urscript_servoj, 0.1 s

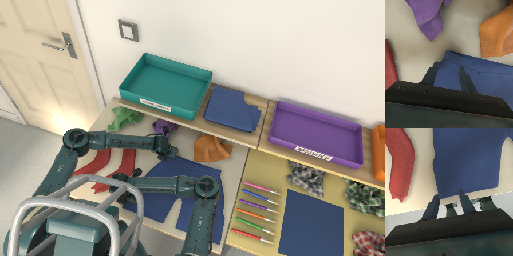R joints 85 -2 -96 104 -105 88 -72, 320 94 78, 16 -1 -99, 0 -100 1, 46. L joints 90 15 -103 80 72 -69 71, 574 33 80, 37 -1 -93, 1 -100 1, 48. Torso joints 284. Base. Camera -37 -222 1167, 59 15 -80, 33 -94 7
servoj([1.4853, -0.0432, -1.6821, 1.8203, -1.8278, 1.5417, -1.2631]) # right
rq_move(149) # right
servoj([1.5766, 0.2623, -1.7908, 1.3983, 1.2527, -1.2072, 1.2470]) # left
rq_move(144) # left
set_torso([0.284])
set_base([0.000, 0.000, 0.0000])

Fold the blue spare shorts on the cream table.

servoj([1.4444, -0.0740, -1.7311, 1.7657, -1.8741, 1.4992, -1.2708]) # right
servoj([1.5268, 0.2120, -1.8005, 1.3172, 1.2244, -1.1733, 1.2366]) # left
